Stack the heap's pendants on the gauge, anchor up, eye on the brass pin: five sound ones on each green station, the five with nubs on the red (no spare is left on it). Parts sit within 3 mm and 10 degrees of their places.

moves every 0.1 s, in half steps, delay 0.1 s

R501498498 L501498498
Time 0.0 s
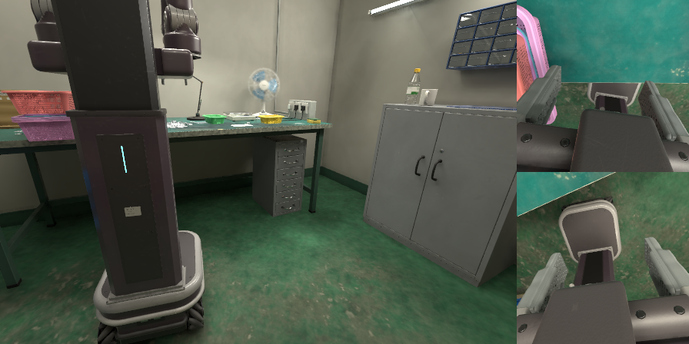C518 R396487558500600500597500526094e412369526 L312489574500600501597500526094e323381527

L501492498
L501482498
L500476497
L500476497
L501482498
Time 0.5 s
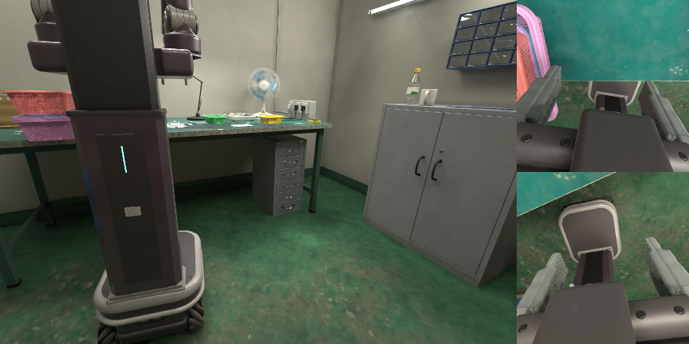C518 R396486558500600500597500526094e412369526 L312486574500600501597500526094e323380526

hold
hold
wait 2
L500498497
L501496496
hold
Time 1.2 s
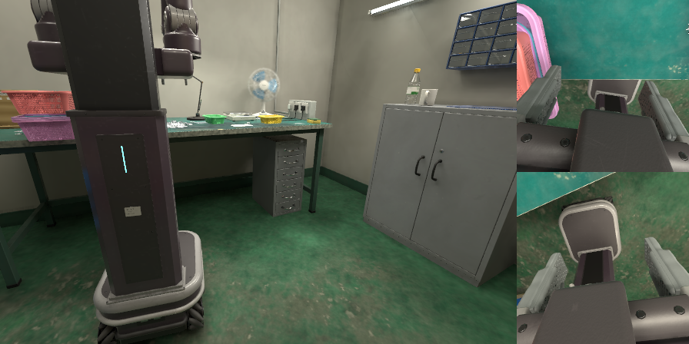C518 R396486558500600500597500526094e412369526 L312484574500600501597500526094e323379525

hold
hold
B504502504
B515508514
B528516526
B539523537
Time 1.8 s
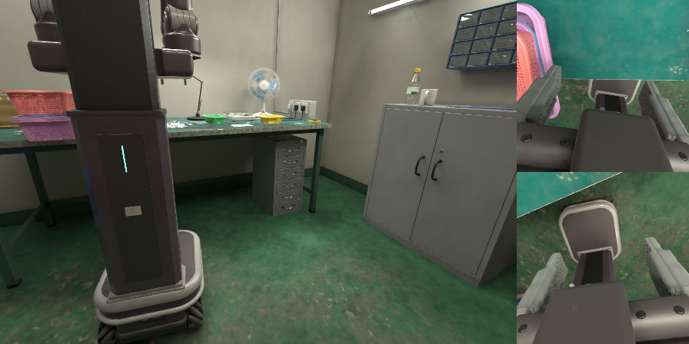C518 R393486559499600501596501527094e409369528 L310483574499600501596500527094e320379526

B545528543
B546528544
B542525540
B533520532
B521513520
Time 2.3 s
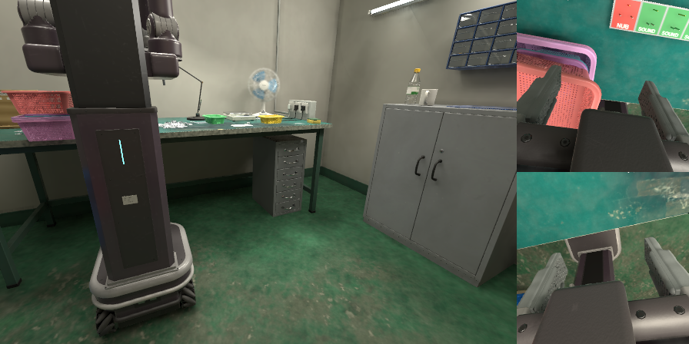C518 R358487578500600500591500541094e380369549 L273485581500600500591500541094e293379533

hold
hold
hold
hold
hold
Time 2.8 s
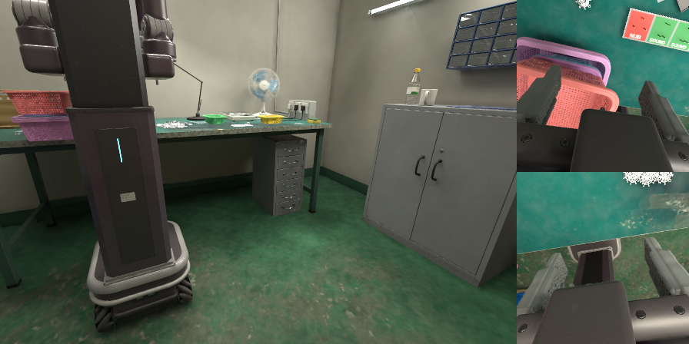C518 R352486580499600501590500545094e374369552 L267484579500600501590500544094e287378534

hold
hold
hold
hold
hold
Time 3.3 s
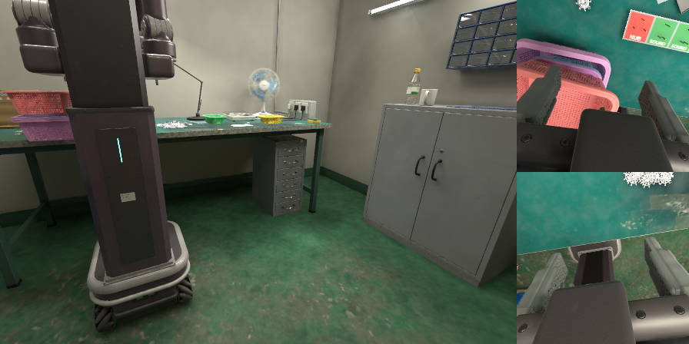C518 R351486581500600500590500545094e373369553 L266484580500600501590500544094e287379534

R509506512500506500500 L499498484500498500500
R522518527500514500500 L501498463500496500500
R544534551500524500500 L505496431500490500500
R561550572500534500500 L505494404500486500500
R565566577501540498500 L505492391500486500500
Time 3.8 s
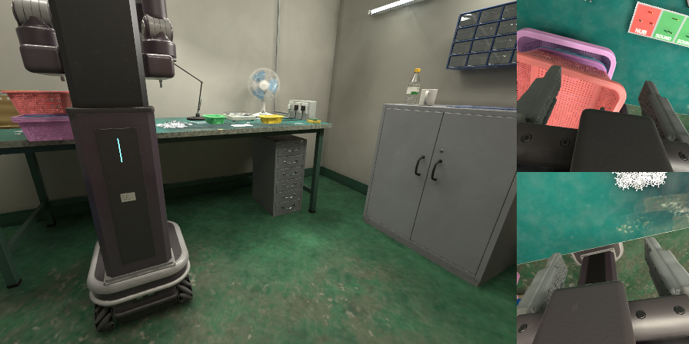C518 R356491587500600500594501535094e374372559 L266484572500600501588500548094e287375529

R560582570501540498500 L505494391498486499500
R546598555503540500500 L503494400497486500500
R534606541503540500500 L502496414497488500500
R525602529503536500500 L503496437497492500500
R520590520501532498500 L503498460498494499500
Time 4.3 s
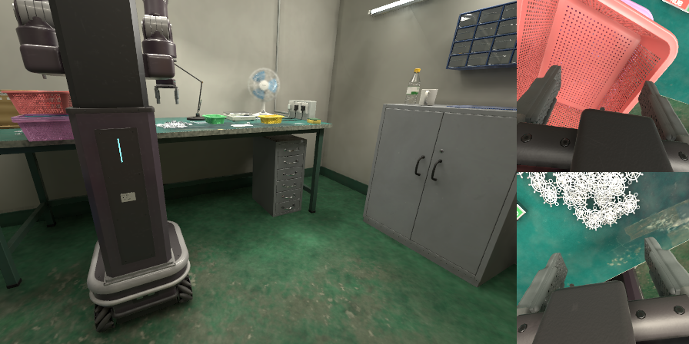C518 R369514605499600499600501499094e377391582 L267483546500600501581500559094e289367514

R515566514501522498500 L503498480
R508540506503514500500
R504516501 L500498497
hold
hold
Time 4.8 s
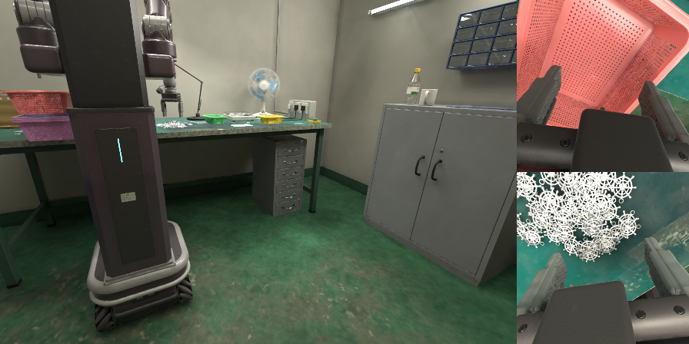C518 R372530608500600499598500480094e377405590 L267483541500600501580499561094e289366511

hold
R500500500
hold
R502502524500502500500
R504508568501506498500
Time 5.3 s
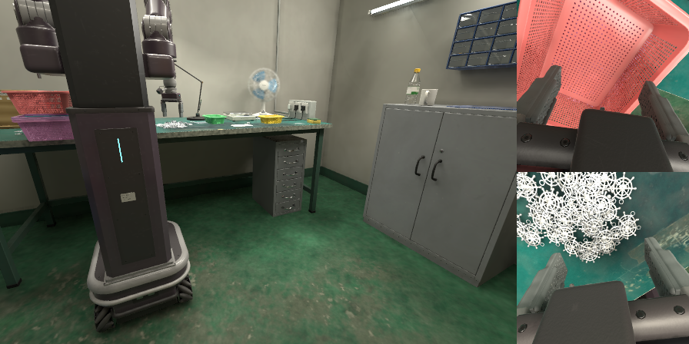C518 R372530609500600500598500481094e377405590 L267483541500600501580500561094e289366511

R506514592501508498500
R506514592500508500500
R505508566502506501500
R503502530
hold
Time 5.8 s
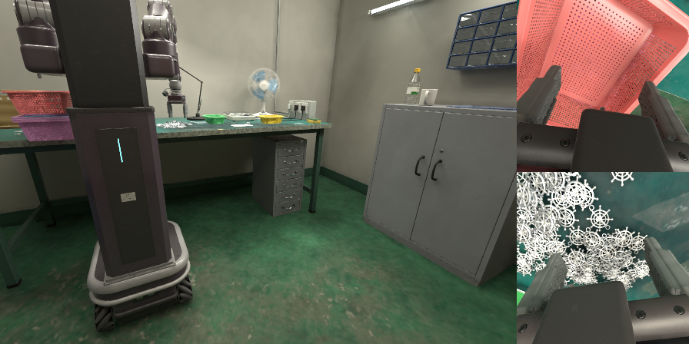C518 R373533629500600500597500475094e380414597 L267483541500600500580500561094e289366511

hold
hold
hold
R461498478500488500500
R427496457500476500500
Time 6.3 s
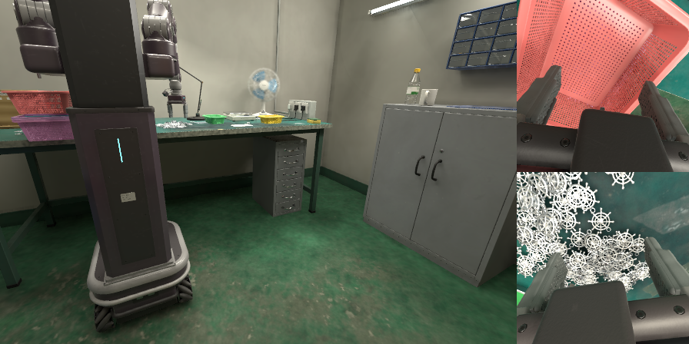C518 R373533629500600500597500475094e380414597 L267483541500600500580500561094e289366511

R419496454500474500500
R433498459500480500500 L498500496500500500500
R461498475500488500500
R487498490 L503498500
hold
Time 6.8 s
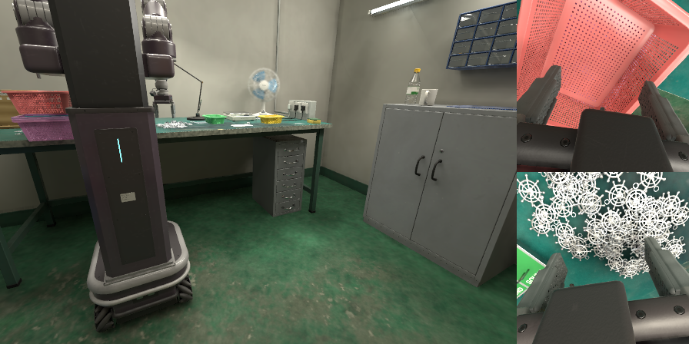C518 R356533620501600501600499493094e367412592 L267483540500600500580500561094e289366511

hold
hold
hold
hold
R501496498
hold
